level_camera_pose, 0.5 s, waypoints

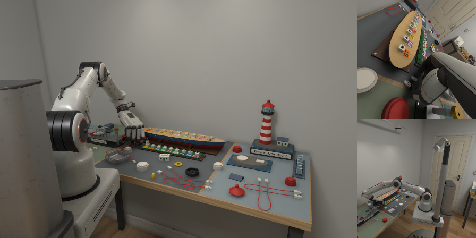R -259 534 1295, -9 99 -10, 78 0 -62, 6, tips 24 47 155, 25 86 156, 9 62 106, -14 57 94, -30 55 84. Base. Camera 534, -1 29 96, 100 2 0
R435634574491599490578500438006t500500500i500500500m500500500r500500500l500500500 B500500500

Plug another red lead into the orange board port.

R435633574491599490578501437005i499500501 B500499500
